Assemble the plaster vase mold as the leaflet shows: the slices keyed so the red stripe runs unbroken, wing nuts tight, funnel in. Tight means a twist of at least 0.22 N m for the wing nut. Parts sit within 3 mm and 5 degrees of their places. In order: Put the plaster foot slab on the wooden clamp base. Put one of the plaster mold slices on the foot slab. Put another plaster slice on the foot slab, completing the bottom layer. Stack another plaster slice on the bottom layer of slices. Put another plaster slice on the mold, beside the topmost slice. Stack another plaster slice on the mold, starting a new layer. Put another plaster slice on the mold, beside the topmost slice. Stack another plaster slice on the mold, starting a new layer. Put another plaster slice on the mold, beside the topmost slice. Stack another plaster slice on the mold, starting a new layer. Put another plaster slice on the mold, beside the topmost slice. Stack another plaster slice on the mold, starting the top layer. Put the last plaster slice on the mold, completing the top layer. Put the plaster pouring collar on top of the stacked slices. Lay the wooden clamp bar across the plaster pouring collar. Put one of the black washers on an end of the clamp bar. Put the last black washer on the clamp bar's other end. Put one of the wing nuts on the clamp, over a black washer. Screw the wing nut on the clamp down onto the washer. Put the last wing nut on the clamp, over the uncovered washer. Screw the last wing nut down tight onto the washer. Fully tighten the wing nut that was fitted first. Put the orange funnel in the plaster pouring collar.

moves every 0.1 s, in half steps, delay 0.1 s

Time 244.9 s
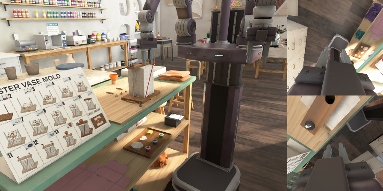C521 R500558512500600500592500539025e532448544 L605546441500600500407500536042e623442489

R496522494
R490548486
R484576478
R481598472
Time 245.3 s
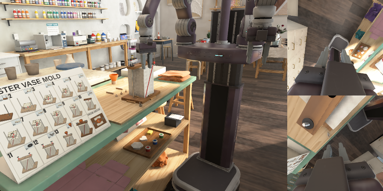C521 R498567508500600500592500539025e527455538 L605545441500600500407500536042e623442489

R477610472
R472614478498502502500
R472614486
R476608492498502502500
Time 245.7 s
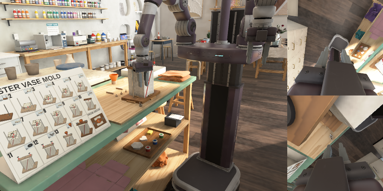C521 R492591503501600501592499538025e516474527 L605546441500600500407500536042e623442489

R484590496
R490566498498502502500
R496534500
hold
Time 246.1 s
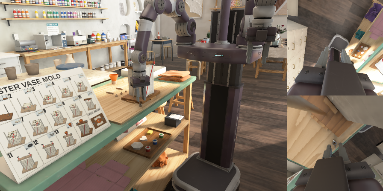C521 R489606502501600500593499537025e511486524 L605546441500600500407500536042e623442489

hold
hold
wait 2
R500500502
R498500502
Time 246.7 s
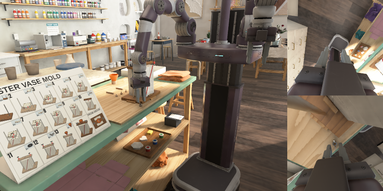C521 R489606502500600500593500537025e511486524 L605546441500600501407500536042e623442489

hold
hold
hold
hold
hold
R502498502
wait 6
R500516502
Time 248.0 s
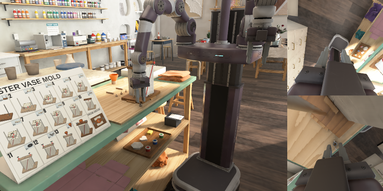C521 R489606502500600500593500537025e511487524 L605546441500600500407500536042e623442489

R500534504500502500500
R500536504
R500524502
R502512502
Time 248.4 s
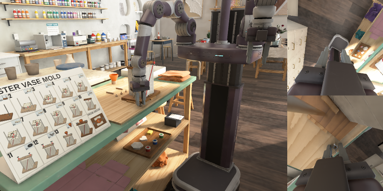C521 R488613502500600500593500536025e509492523 L605546441500600500407500536042e623442489

hold
hold
R502498502500500502484
hold
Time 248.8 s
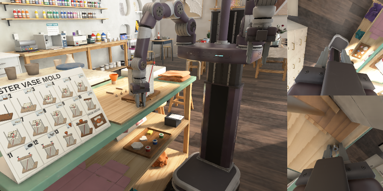C521 R489614502500600500593500536025e509493523 L605546441500600500407500536042e623442489

hold
hold
hold
R500490502
R500480500
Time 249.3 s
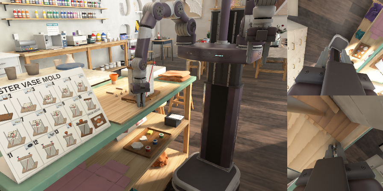C521 R489614502499600500593501536016e510492523 L605546441500600500407500536042e623442489

R502464500
R502454502
R502466502
hold
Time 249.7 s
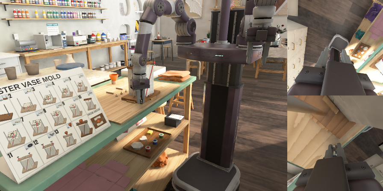C521 R489606502499600500593501536016e511486524 L605546441500600501407500536042e623442489

hold
hold
R502472500500488500500
R504444498500472500500
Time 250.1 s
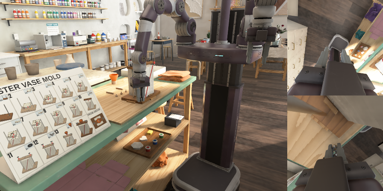C521 R489605502499600500593500537016e512484524 L605546441500600501407500536042e623442489

R510424496500450498500
R512418494500432498500
R510420496500420498500
R508426500502416498500
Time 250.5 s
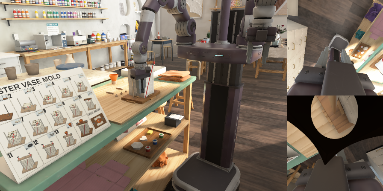C521 R490589501499600500571501571016e517471528 L605546441500600500407500536042e623442489

R506432506502416498500
R502436512500418500500
R496440516500418500500
R492444520502416498500
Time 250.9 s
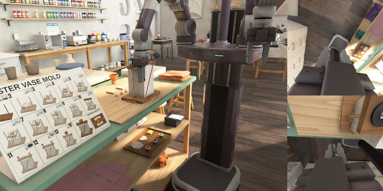C521 R491575502499600499516501599016e522462534 L605546441500600501407500536042e623442489

R490446524502416498500
R490448524500418498500
R488450526500418500500
R486452528500416500500
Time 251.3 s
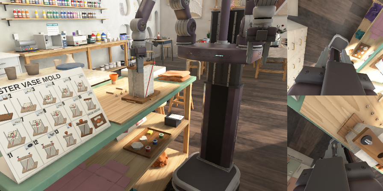C521 R489564507500600500456500590016e524455540 L605546441500600501407500536042e623442489

R483456530500418500500
R481460534502418500500
R479466538502418500500
R477470540500418500500
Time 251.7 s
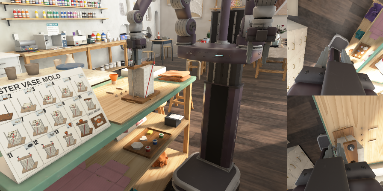C521 R485555513500600500412500548016e525451546 L605546441500600501407500536042e623442489

R477478542500418500500
R477488542500422500500
R483506536500438500500
R488520526500456500500
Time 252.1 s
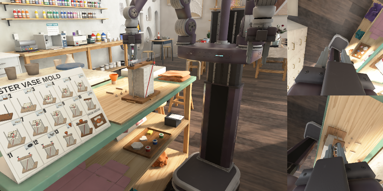C521 R479552522500600499400500492016e524450550 L605546441500600501407500536042e623442489

R494516514502476500500
hold
R502498500500500502500
hold
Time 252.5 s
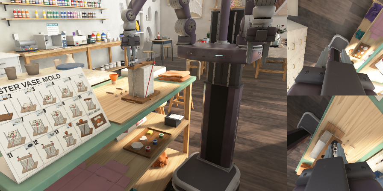C521 R478555524501600500403501477016e522451550 L605546441500600500407500536042e623442489

R504498502
hold
hold
hold
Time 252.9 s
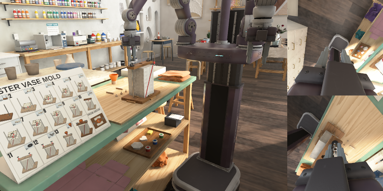C521 R478555524500600500403500477016e522451550 L605546441500600500407500536042e623442489

hold
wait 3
R502504502498498500500
R502510502
R504512504
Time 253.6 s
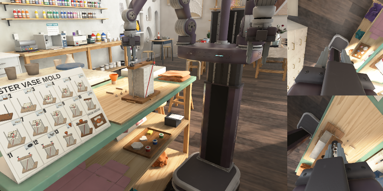C521 R478556524500600499403500476016e522451550 L605546441500600500407500536042e623442489

R504510504
R502504502
R502500502
hold
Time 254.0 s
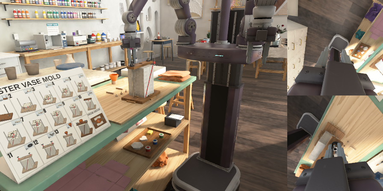C521 R478558524500600499403500476016e521452550 L605546441500600500407500536042e623442489

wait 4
R504498502
hold
hold
R502506502
R502514502
R502512502
R504504504500500500526
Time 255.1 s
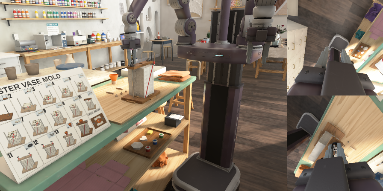C521 R478560524500600499403500476016e520453549 L605546441500600500407500536042e623442489

R504500504
hold
hold
R500498500
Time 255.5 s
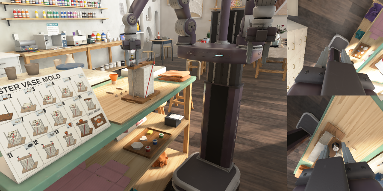C521 R479560525500600499403500476042e521453550 L605545441500600500407500536042e623442489

R494494500
R490490496
R494492484
R501496470
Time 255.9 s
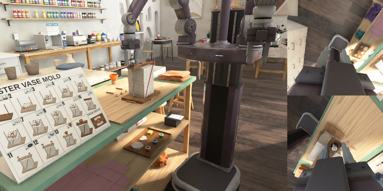C521 R477559523500600499403500476042e520453549 L605546441500600500407500536042e623442489

R499498468
R492498474
R484498484
R476498492498500500500
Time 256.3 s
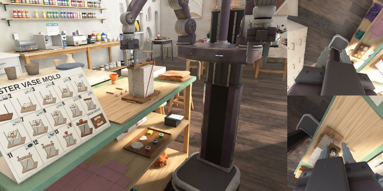C521 R476559517500600500403500476042e519455546 L605546441500600500407500536042e623442489

R474500500
R472500505
R474500516
R480498526
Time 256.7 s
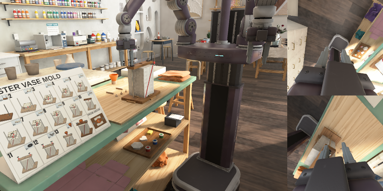C521 R470559517501600499403501476043e515457546 L605546441500600500407500536042e623442489

R485498534
R491498542
R497498542
R505498538
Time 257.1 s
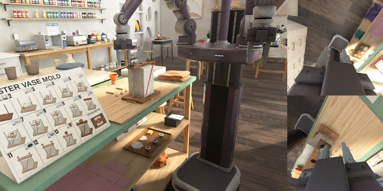C521 R467559524500600498403500476042e514456550 L605546441500600501407500536042e623442489

R513500528
R522500520
R528498512
R532498509
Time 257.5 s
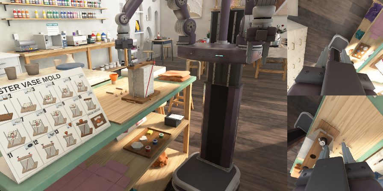C521 R470559529500600498403500476042e517454552 L605546441500600501407500536042e623442489

R532498499
R528498489
R522498476
R517498466
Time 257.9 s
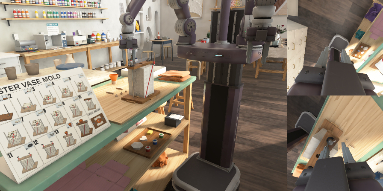C521 R475559528500600499403500476042e519453551 L605545441500600500407500536042e623442489

R511498460
R507498460
R501498466
R492498474
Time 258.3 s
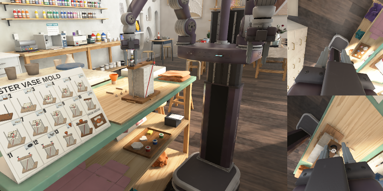C521 R477559520500600499403500476042e520454547 L605546441500600500407500536042e623442489

R482498484
R474498490
R472498498
R472498505
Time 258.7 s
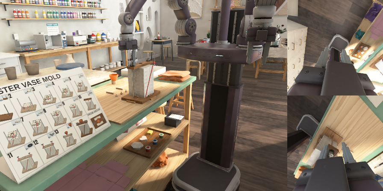C521 R473559516501600499403500476043e517457545 L605546441500600500407500536042e623442489

R476500516500500500500
R480500526
R485498536
R491498542
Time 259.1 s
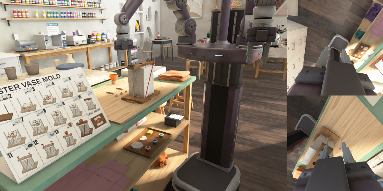C521 R468559519501600499403501476043e514458547 L605546441500600501407500536042e623442489

R497498542
R505500538
R515500530
R522498522
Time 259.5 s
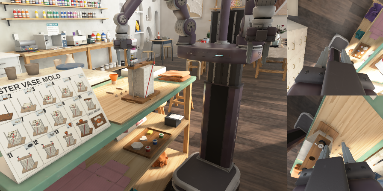C521 R468559528501600499403500476042e515456551 L605545441500600500407500536042e623442489

R528498512
R530498507
R522498504
hold
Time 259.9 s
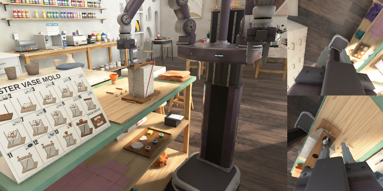C521 R472559530500600499403500476042e518454552 L605546441500600500407500536042e623442489

hold
hold
hold
hold
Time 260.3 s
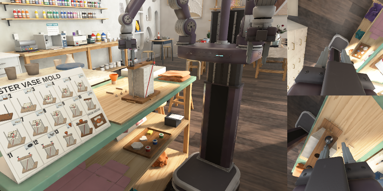C521 R473559530501600499403500476042e518454552 L605546441500600500407500536042e623442489

R512498494
R520498486
R522498476
R521498466
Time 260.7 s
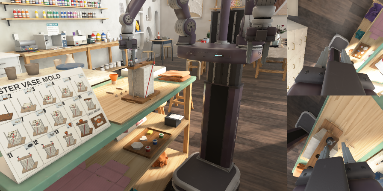C521 R475559528500600499403500476042e519453551 L605545441500600500407500536042e623442489

R515498462
R507498462
R499498466
R490498474
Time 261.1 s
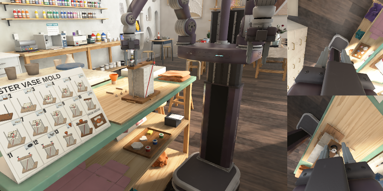C521 R477559520501600500403500476043e519455547 L605546441500600500407500536042e623442489

R482498482
R476498490
R472498498
R472498505
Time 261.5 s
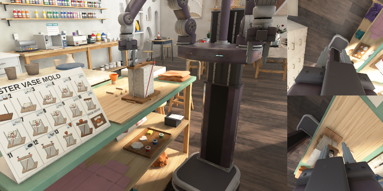C521 R473559516501600499403501476043e517457545 L605546441500600500407500536042e623442489

R476500518
R480500528
R487500536
R491498540
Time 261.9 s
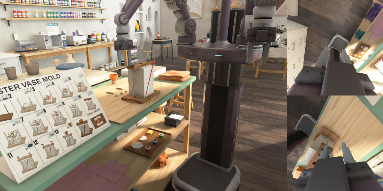C521 R468559520501600499403501476043e514458547 L605546441500600501407500536042e623442489

R497498542
R505500538
R515500528
R522498520
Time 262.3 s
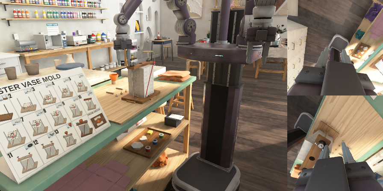C521 R468560528501600499403500476042e515456551 L605545441500600500407500536042e623442489

R528498512
R532498509
R532498499
R528498489
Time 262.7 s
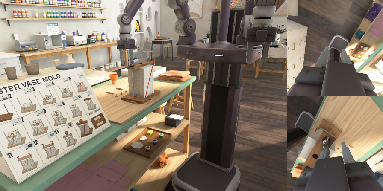C521 R473560530500600499403500476042e518454552 L605546441500600500407500536042e623442489

R522498476
R517498466
R511498460
R507498460
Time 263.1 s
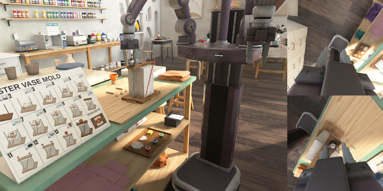C521 R477560524500600499403500476042e520454549 L605545441500600500407500536042e623442489

R501498466
R490496474
R482498484
R476498490
